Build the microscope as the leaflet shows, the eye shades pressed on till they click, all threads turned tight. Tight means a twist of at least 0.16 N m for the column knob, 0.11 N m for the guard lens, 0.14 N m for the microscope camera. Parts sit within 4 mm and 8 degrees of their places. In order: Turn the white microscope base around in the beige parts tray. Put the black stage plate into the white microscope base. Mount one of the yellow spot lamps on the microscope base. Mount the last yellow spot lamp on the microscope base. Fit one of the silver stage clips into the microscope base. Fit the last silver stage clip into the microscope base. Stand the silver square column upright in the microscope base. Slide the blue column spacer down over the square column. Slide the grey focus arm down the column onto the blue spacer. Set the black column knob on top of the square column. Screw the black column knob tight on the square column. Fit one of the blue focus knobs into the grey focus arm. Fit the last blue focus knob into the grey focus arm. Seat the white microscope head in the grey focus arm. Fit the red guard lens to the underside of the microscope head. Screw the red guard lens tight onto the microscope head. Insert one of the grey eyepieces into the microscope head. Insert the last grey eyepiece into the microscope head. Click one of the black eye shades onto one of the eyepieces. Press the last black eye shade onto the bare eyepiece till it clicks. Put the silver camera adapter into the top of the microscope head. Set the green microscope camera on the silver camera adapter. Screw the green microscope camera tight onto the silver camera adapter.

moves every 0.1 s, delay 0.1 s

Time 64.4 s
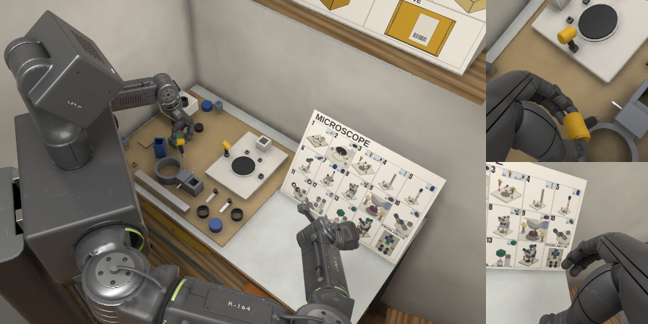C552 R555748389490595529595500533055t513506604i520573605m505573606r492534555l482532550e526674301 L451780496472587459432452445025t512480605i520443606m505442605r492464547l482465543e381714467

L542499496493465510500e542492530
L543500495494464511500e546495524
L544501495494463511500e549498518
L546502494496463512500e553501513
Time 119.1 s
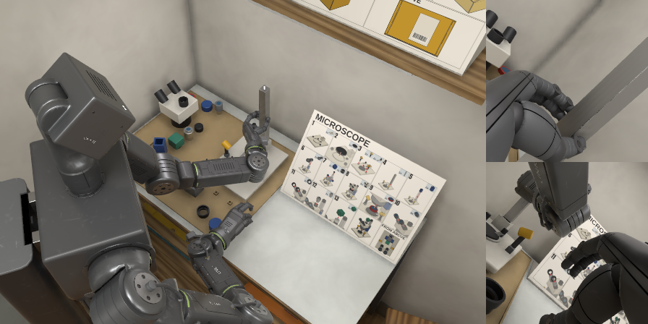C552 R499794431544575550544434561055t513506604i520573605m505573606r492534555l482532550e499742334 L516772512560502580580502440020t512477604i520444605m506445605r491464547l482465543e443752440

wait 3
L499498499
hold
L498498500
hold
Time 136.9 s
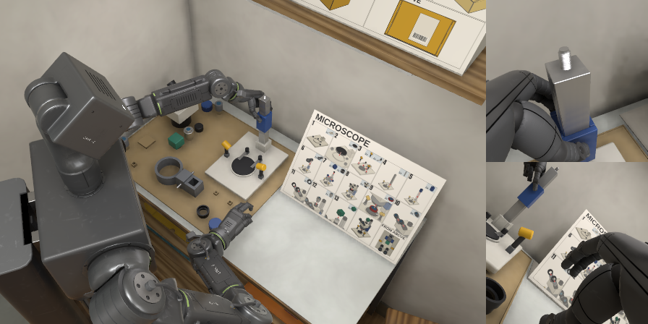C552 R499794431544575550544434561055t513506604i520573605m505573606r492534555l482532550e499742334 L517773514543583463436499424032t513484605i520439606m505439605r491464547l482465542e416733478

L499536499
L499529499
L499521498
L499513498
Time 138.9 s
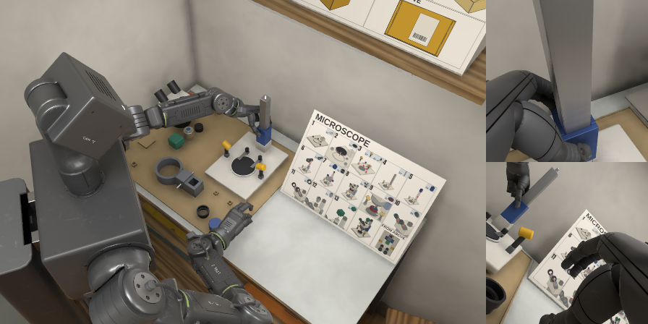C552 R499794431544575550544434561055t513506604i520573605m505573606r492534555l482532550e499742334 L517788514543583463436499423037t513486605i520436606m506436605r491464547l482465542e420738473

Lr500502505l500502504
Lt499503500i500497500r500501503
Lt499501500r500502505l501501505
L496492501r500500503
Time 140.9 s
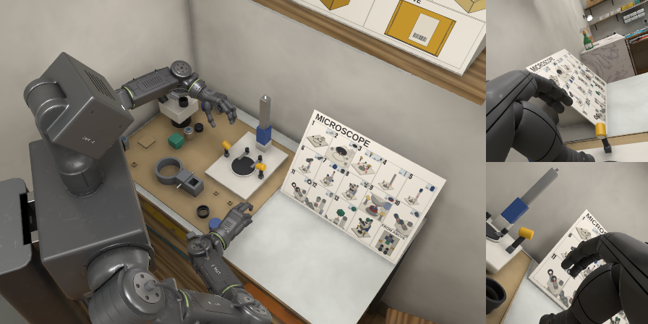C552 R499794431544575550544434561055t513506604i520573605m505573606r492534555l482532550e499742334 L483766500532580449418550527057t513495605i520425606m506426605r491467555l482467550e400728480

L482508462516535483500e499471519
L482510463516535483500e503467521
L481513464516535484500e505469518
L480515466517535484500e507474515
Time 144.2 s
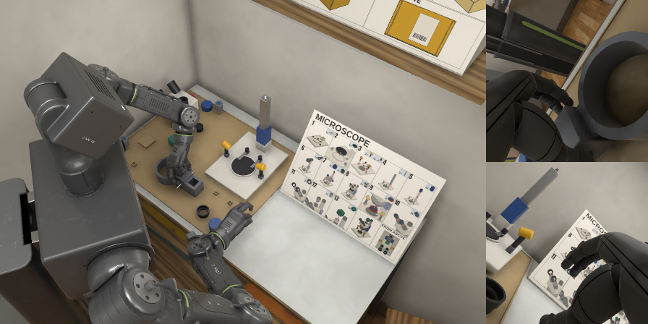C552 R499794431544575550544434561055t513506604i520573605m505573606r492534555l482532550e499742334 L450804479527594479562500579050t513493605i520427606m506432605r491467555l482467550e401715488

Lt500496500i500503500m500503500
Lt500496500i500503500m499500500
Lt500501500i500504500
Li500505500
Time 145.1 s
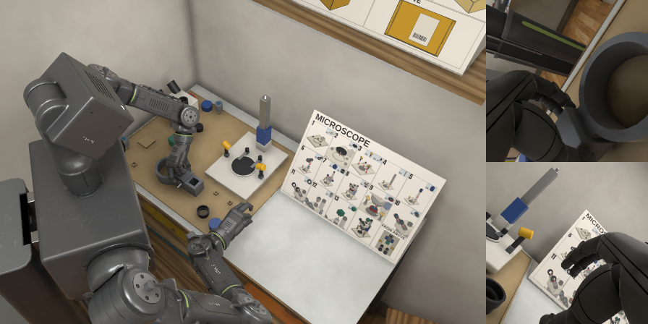C552 R499794431544575550544434561055t513506604i520573605m505573606r492534555l482532550e499742334 L450804479527594479561500579041t513490605i520436606m505436605r491467555l482467550e401715488

Lt503463488i498519495m500517494r500500497l501500498
Lt504462487i498521494m500519494l501499498
Lr500500498
L499495499r500500498l500500498
L499490499r500500498l500500498
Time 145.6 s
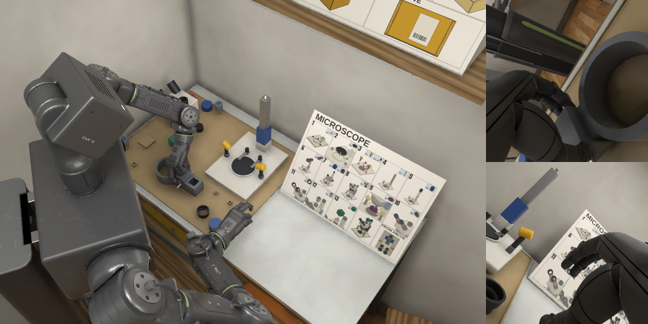C552 R499794431544575550544434561055t513506604i520573605m505573606r492534555l482532550e499742334 L450804479527594479561500579038t513487605i520437605m506436605r491467552l482466547e401715488

L499483499
L500476499r500500498l500500498
L499476499
hold
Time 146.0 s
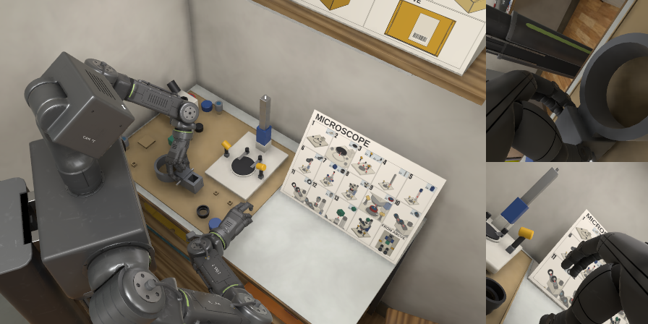C552 R499794431544575550544434561055t513506604i520573605m505573606r492534555l482532550e499742334 L450799479527594479561500579038t513488605i520437605m506437605r492467550l482466545e400711489

L499492498r500499498l500499499
hold
hold
hold
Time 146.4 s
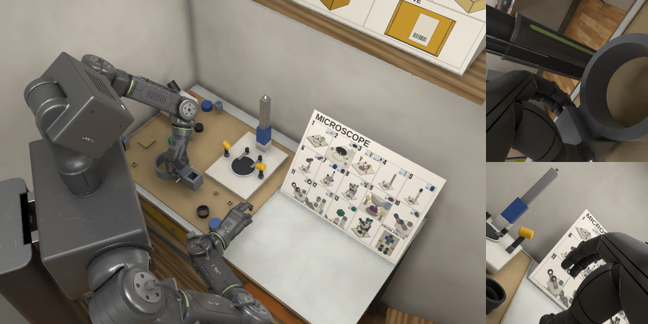C552 R499794431544575550544434561055t513506604i520573605m505573606r492534555l482532550e499742334 L450796479527594479561500579038t513488605i520437605m506437605r492466548l482465543e399709490

L499497499
L499498499r500499500
hold
hold
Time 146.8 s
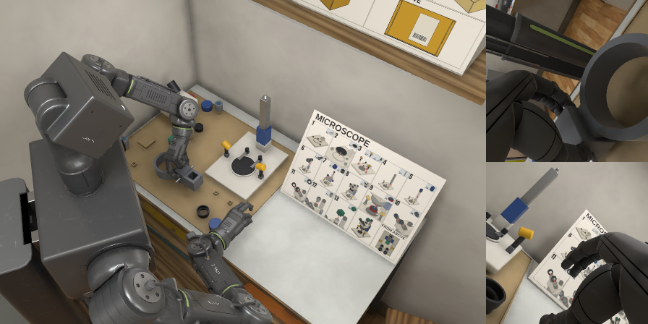C552 R499794431544575550544434561055t513506604i520573605m505573606r492534555l482532550e499742334 L450796479527594479562500579038t513488605i520437605m506437605r492465548l482465543e399709490

L500498499
hold
Lr500499499
hold
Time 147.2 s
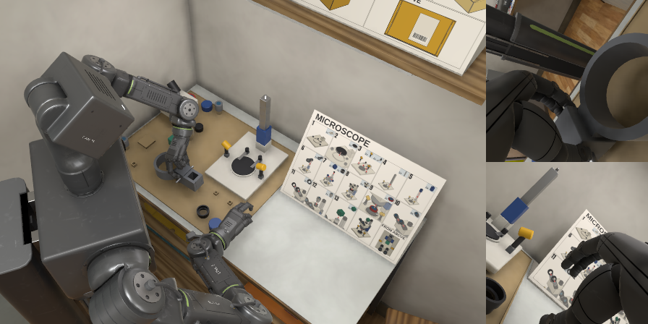C552 R499794431544575550544434561055t513506604i520573605m505573606r492534555l482532550e499742334 L450797479527594479562500579038t513488605i520437605m506437605r492465548l482465543e399709490

L506490499501497501500
L517479499501493501500
L527467500501489500500
L533460500500486500500
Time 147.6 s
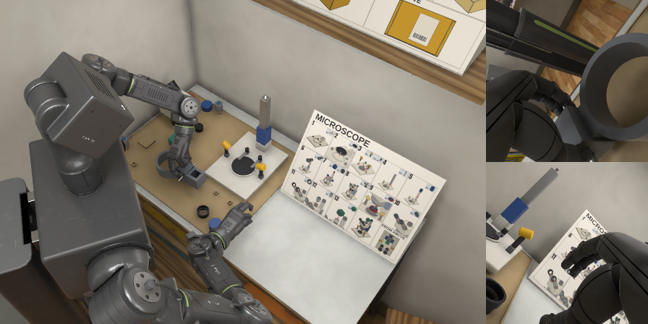C552 R499794431544575550544434561055t513506604i520573605m505573606r492534555l482532550e499742334 L454793479527594481558500582038t513488605i521437605m506437605r492464547l482465543e400708491

L534457501500484500500
L534456502500482500500
L533455503500481500500
L532454504500479500500
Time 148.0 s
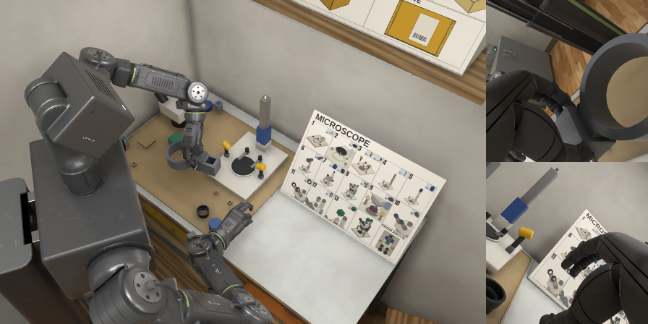C552 R499794431544575550544434561055t513506604i520573605m505573606r492534555l482532550e499742334 L466779480530594486541500591038t513488605i521437605m506437605r492464547l482465543e401704492

L530455504500478501500
L529455505500478500500
L527457506500478500500
L526458507500478500500
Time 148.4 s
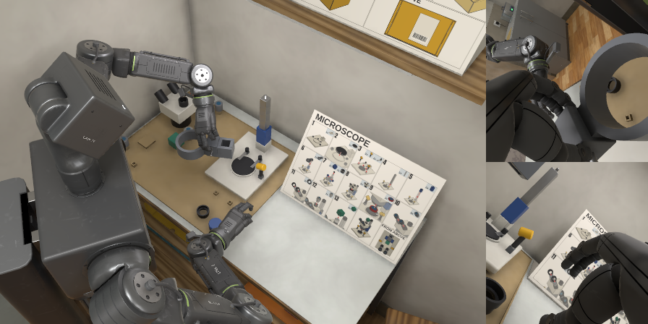C552 R499794431544575550544434561055t513506604i520573605m505573606r492534555l482532550e499742334 L477764482532595495516500599038t513488605i521437605m506437605r492464547l482465543e401699494

L524460508500478500500
L523461508500478500500
L522462509500478500500
L521462510500478500500
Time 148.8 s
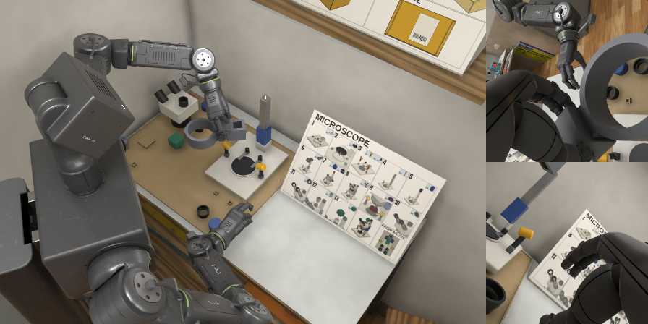C552 R499794431544575550544434561055t513506604i520573605m505573606r492534555l482532550e499742334 L485751486532595503490500599038t513488605i521437605m506437605r492464547l482465543e401695494

L520463511500478500500
L520465512500478500500
L520467513500478500500
L520470514500478500500
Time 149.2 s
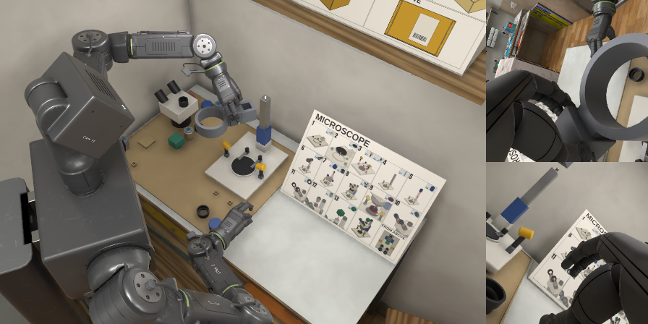C552 R499794431544575550544434561055t513506604i520573605m505573606r492534555l482532550e499742334 L493740490529595511464500593038t513488605i521437605m506437605r492464547l482465543e401692495

L520473516500478500500
L521478517500478500500e512507501
L524489519500478500500e518511501
L527501520501478500500
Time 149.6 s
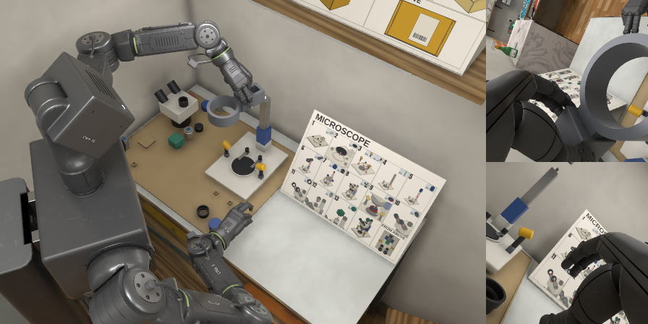C552 R499794431544575550544434561055t513506604i520573605m505573606r492534555l482532550e499742334 L500732497525595518441500581038t513488605i520437605m506437605r492464547l482465543e405694495

L526514518501481500500
L523522514501486500500
L515520508500492500500
hold
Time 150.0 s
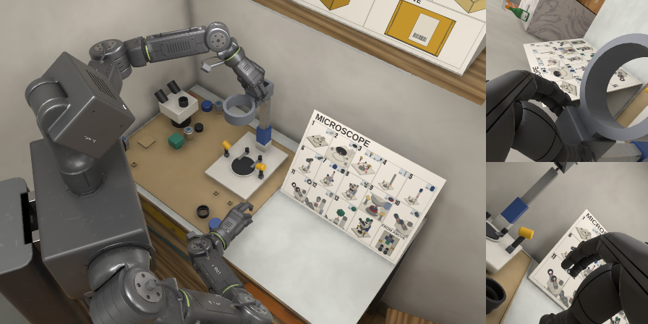C552 R499794431544575550544434561055t513506604i520573605m505573606r492534555l482532550e499742334 L509737503520595522425500567038t514488605i520437605m506437605r492464547l482465543e412700495

L501503499501499500500
hold
hold
hold
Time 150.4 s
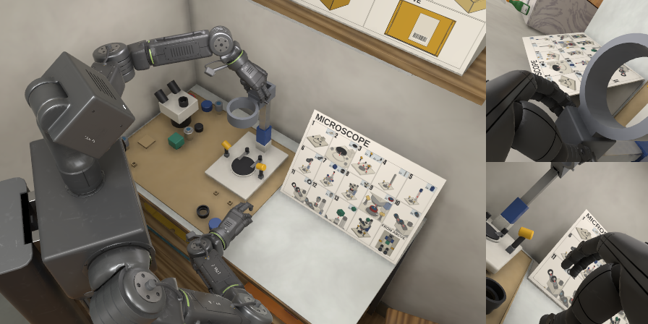C552 R499794431544575550544434561055t513506604i520573605m505573606r492534555l482532550e499742334 L510739504520595523424500565038t513488605i520437605m506437605r492464547l482465543e413702495

L499499498
L499501498500500501500
L499503498
L499504498
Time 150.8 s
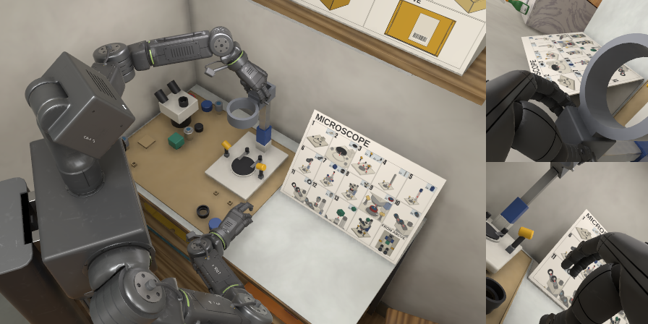C552 R499794431544575550544434561055t513506604i520573605m505573606r492534555l482532550e499742334 L510740504519595523424499565038t514488605i520437605m506437605r492464547l482465543e414702494

L499504498
L498504498
L498505498
L499504498
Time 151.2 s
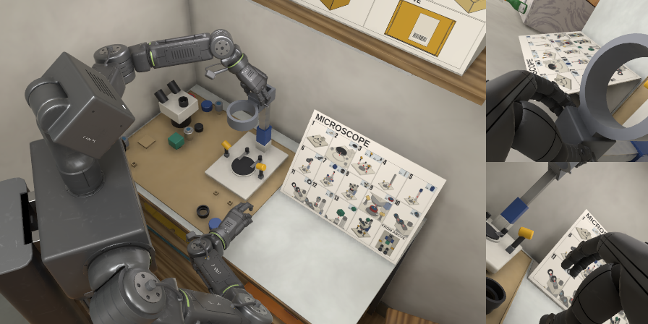C552 R499794431544575550544434561055t513506604i520573605m505573606r492534555l482532550e499742334 L510743504519595523424499565038t513488605i520437605m506437605r492464547l482465543e414703494

L499503498t502463487i498520495m498519493
hold
hold
hold
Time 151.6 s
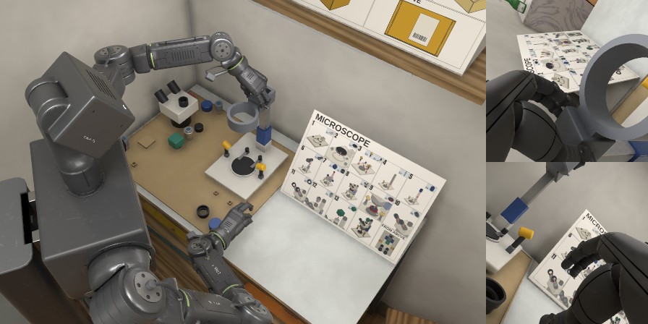C552 R499794431544575550544434561055t513506604i520573605m505573606r492534555l482532550e499742334 L510744504519595523424499565038t513488605i521436606m504437605r492464547l482465543e414703494

hold
hold
hold
L498496498
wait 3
L499500498
L499512498500500501500
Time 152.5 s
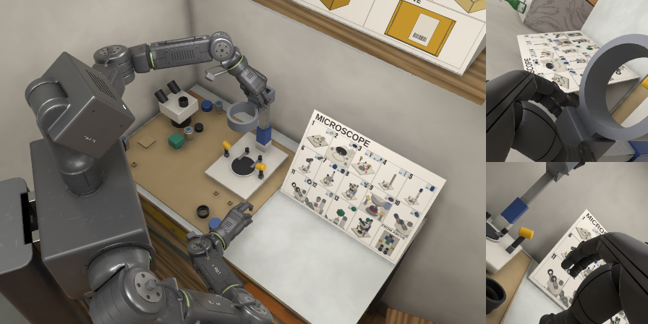C552 R499794431544575550544434561055t513506604i520573605m505573606r492534555l482532550e499742334 L510744504519595523424499565038t513488605i521436606m504437605r492464547l482465543e413703494

L499526498
L499536498
L499539498500500501500
L499541498
